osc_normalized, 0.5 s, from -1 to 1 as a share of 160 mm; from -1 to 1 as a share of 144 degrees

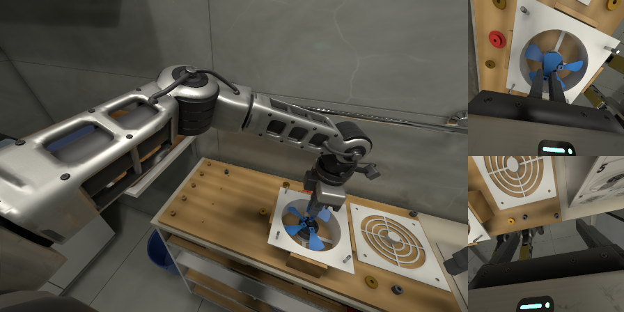R 369 -354 970, 0 0 -100, 0 -100 0, 110. L 448 -69 925, 1 1 -100, -99 -12 -2, 12. Base. Camera 120 30 1322, 73 27 -63, 35 -94 0

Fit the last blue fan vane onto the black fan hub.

[0.000, 0.000, 0.000, 0.000, 0.000, 0.000, -1.00, -0.072, -0.147, -0.156, 0.000, 0.003, 0.000, 0.83, 0.000, 0.000, 0.000]
